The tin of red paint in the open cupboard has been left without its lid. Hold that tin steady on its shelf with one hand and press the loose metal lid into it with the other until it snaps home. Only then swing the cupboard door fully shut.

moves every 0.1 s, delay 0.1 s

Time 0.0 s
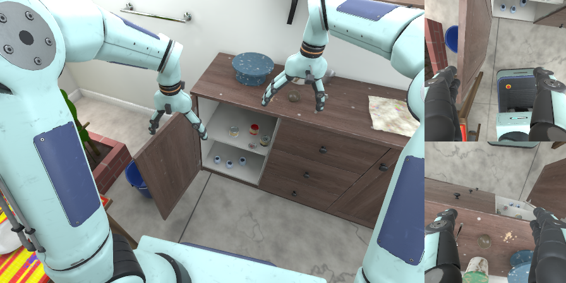C551 R569619392500600500402500521152t500408677i515590678m485590678e584542305 L471638376500600500598500479152t500592677i515409678m485409678e446524303

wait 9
R500500499500501500500 L501499500
R499500493501507502500t500504500i500497500m500497500 L505498501501500499500t500496500i500504500m500504500
R498500486502513504500t500507500i500493500m500493500 L511495502501499497500t500493500i500508500m500508500
R496500479504520506500t500510500i500490500m500490500 L516493503502499496500t500490500i500510500m500510500
R494502475504525507500t500510500i500490500m500490500 L520493504503499495500t500490500i500510500m500510500
R494505473505529509500t500509500i500490500m500490500 L522495503504499495500t500491500i500510500m500510500
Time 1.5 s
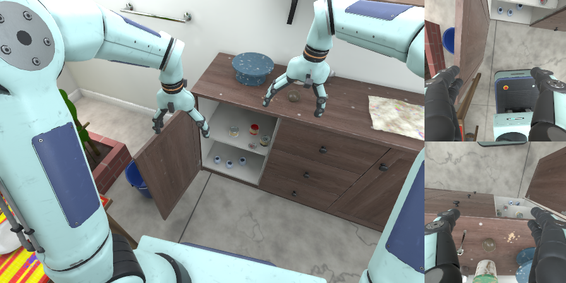C551 R568619387496600503407495537145t500415677i515583679m485583679e587537298 L475636377503600502598497480145t500585677i515417678m485417678e446523302

R493509475505530510500t500507500i500490500m500490500 L522496504505499495500t500493500i500510500m500510500
R492512477505530510500t500506499i500490499m500490499 L522498503505500495500t500494500i500511500m500511500
R491515480505530510500t500506499i500490499m500490499 L522499503506501496500t500494500i500511500m500511500
R492518483506529511500t500506500i500489500m500489500 L522502503507501496500t500493500i500511500m500511500
R492520485506529511500t500507500i500489500m500489500 L522504504508502496500t500493500i500511500m500511500
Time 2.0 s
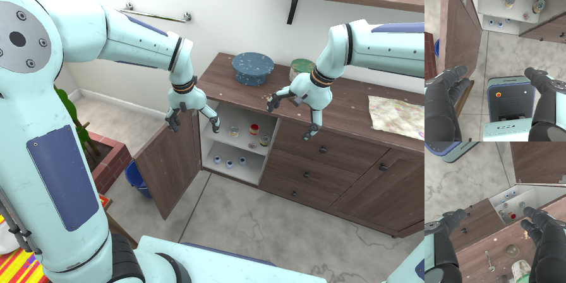C551 R564624376485597518441476577117t500428677i515567678m485567678e592529281 L487634379511599510598491480117t500573677i515433678m485433678e447523301

R492522489506529512500t500508500i500489500m500489500 L522507504509503497500t500492500i500511500m500511500
R492524492506529513500t500509500i500488500m500488500 L522510504510504498500t500492500i500511500m500511500
R495525495506529514500t500509500i500488500m500488500 L523514504511506498500t500491500i500512498m500512498
R494526497506528514500t500509500i500489500m500489500 L524517505512507498500t500491500i500512493m500512493
R495526500506527515500t500509500i500495500m500495500 L525521507515509499500t500491500i500512488m500512488
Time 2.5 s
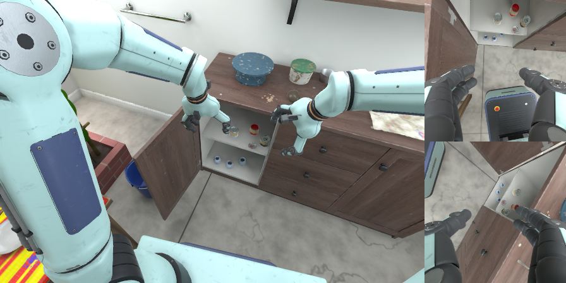C551 R560636371478590538494460592089t500439677i515550678m485550678e593526272 L499639381517595525596490472089t500561677i515450678m485450678e451522301

R496525502506526515500t500509500i500496500m500496500 L527524509517512499500t500491500i500510485m500510485
R499522503505523514500t500509500 L526525510518513499500t500491497i500509488m500509488
R498518503505520512500t500502500i500497500m500497500 L523524511517513499500t500490492i500503493m500503493
R500517504505518512500t500513498i500488498m500488498 L521523511517513499500t500490488i500503498m500503498
R500516505505517512500t500502500i500499500m500499500 L520522512517514497500t500490485
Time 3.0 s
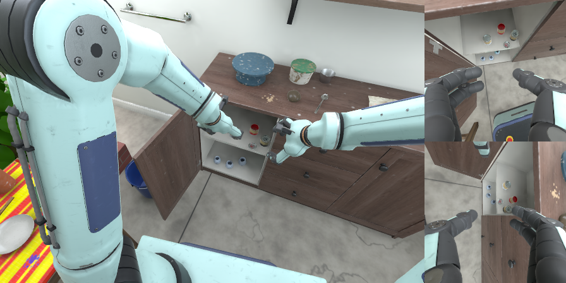C551 R558648372478580556543457579069t500452677i515543678m485543678e591527276 L512650387525585546588500452057t500546674i515467660m485467660e466525304

R501516506505517512500t500505500i500499500m500499500 L519522513517515496500t500495491i500501500m500501500e527517522
R500515506506517512500t500498501i500506501m500506501 L518521514517515496500t500497495e517521531
R501515506506518513500 L517519517517515495500t500498498
R503515507506518513500 L517518517516516493500t500497498
R503515508507519514500 L516517518515516492500t500498501i500503499m500503499
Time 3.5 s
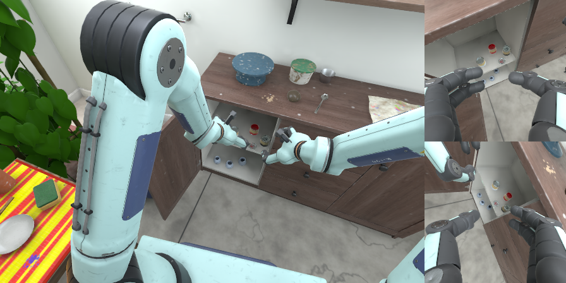C551 R558656375481570569574464557063t500456677i515542678m485542678e595532285 L523661394543568560573512433046t500536660i515468660m485468660e479534316

R503515509508520515500 L515515518514515491500t500501501i500500499m500500499
R504513508508519515500 L513511515511513491500t500501500i500501500m500501500
R504510508508515512500 L508507510507509493500t500496497i500503499m500503499
R503506505506511508500 L504503506504505496500t500491496i500507498m500507498
Lt500491496i500507498m500507498
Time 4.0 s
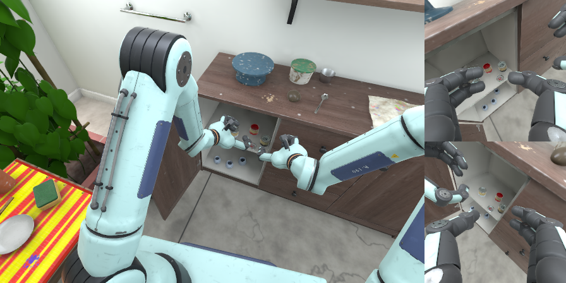C551 R560663379490556582595481525065t500456677i515543678m485543678e600544299 L531667402565548559558519421043t500535659i515469660m485469660e478549334

Lt500502501i500496501m500496501
hold
hold
hold
R500503500 L500502500e503503499
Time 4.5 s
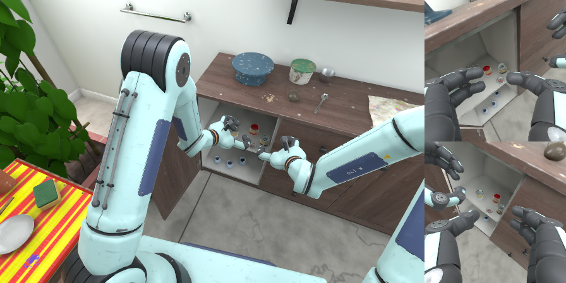C551 R561663380492554584597483520065t500456677i515543678m485543678e600546302 L531667402567546559557519420042t500533658i515469660m485469660e477550336

R500508500e500509501 L500508500e503508499
R500515500e500515500 L500515500e501515500
R500520500e500521501 L499521500e500521501
R500525500e500525504 L500525500e501525503
R500525500e500525504 L500525500e501525503
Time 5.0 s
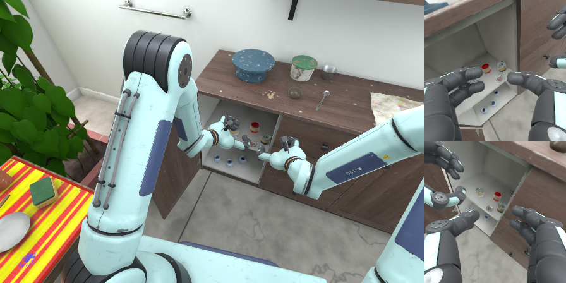C551 R561664380492554584596483520065t500456677i515543678m485543678e600546302 L531667402567546559557519420043t500533658i515468660m485468660e478551336

R500523500e500523502 L500522500e500523501
R500521500e500521500 L500520500e500521500
R500521500e500521500 L500521500e500521500
R500521500e500522500 L500522500e500522501
R500520500e500521499 L500520500e500521500
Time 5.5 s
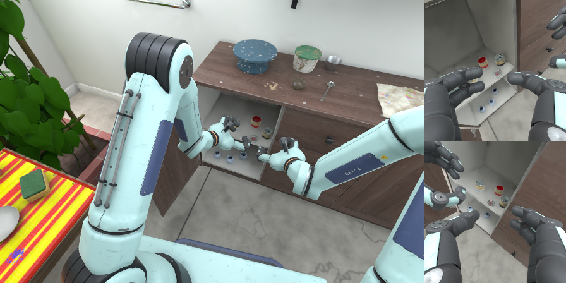C551 R561665380492554584596483520065t500456677i515543678m485543678e600547304 L531669402567546559557519420043t500533658i515468660m485468660e478552337

R500520500e500521499 L500520500e500520499
R500520500e500521499 L500520500e500521499
R500521500e500521499 L500521500e500521500
R500521500e500522500 L500521500e500521500
R500521500e500521500 L500521500e500521500
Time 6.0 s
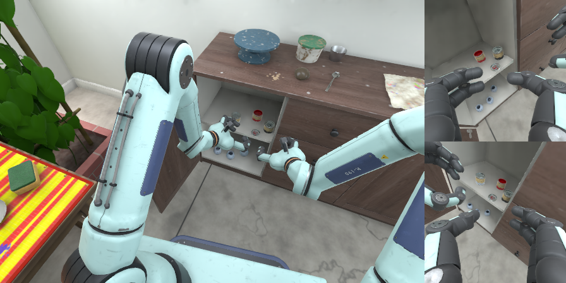C551 R561665380492554584597483520065t500456677i515543678m485543678e600547303 L531669402567546559557519420043t500533658i515468660m485468660e478551337

R500521500e500521500 L500521500e500521500
R500521500e500521500 L500520500e500521500
R500519500e499519498 L500518500e499519499
R500513500e498515494 L500513500e498515496
R500506500e499508495 L500507500e499508496
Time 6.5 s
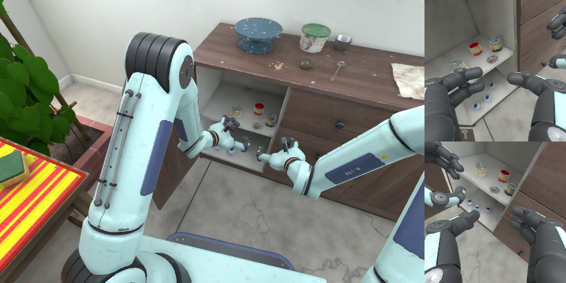C551 R561665380492554584597483520065t500456677i515543678m485543678e600547303 L531668402567546559557519420043t500533658i515468660m485468660e478551336

hold
hold
hold
hold
hold
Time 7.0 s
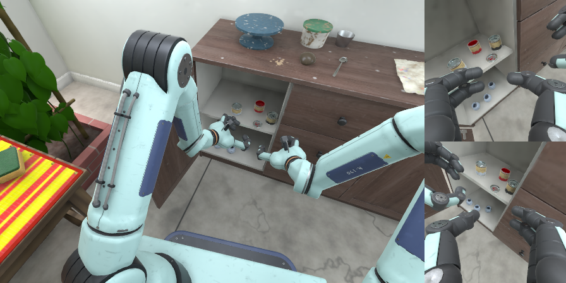C551 R561663380492554584597483520065t500456677i515543678m485543678e600546302 L531667402567546559557519420043t500533658i515468660m485468660e478550336

L508501508499499501500
L518502518498497503500
L529504528496495505500e527505493
L534506534495494506500e533509493
L537509535495494507500
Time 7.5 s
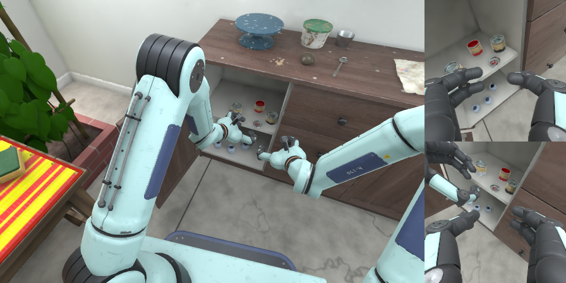C551 R561663380492554584596483520065t500456677i515543678m485543678e600546302 L540668411562551560560519422043t500533658i515468660m485468660e484551334

L535512533495494506500
L529512525496494505500
L521511518498495503500
L512506509499497502500
hold
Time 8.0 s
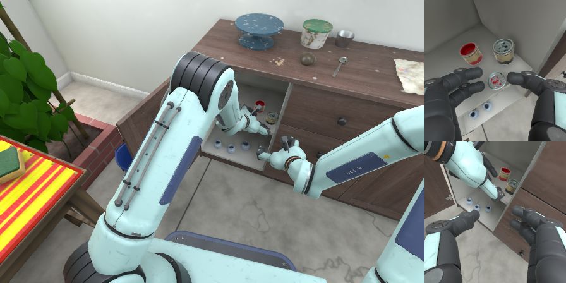C551 R561663380492554584597483520065t500456677i515543678m485543678e600546302 L554674424552560561565519426043t500533658i515468660m485468660e497560334

hold
hold
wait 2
L499502500
L499505501
L499506501
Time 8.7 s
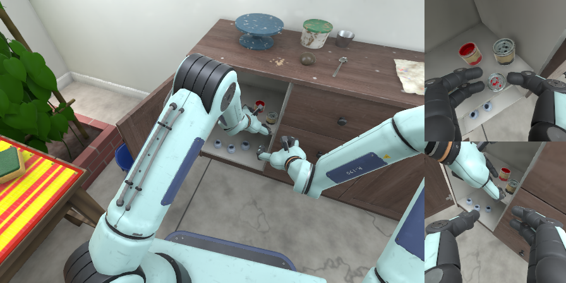C551 R561663380492554584596483520065t500456677i515543678m485543678e600546302 L554675425551561561565519426043t500533658i515468660m485468660e498561334

L500506500
L500505500
L500505500
L500500500
Lm500500501
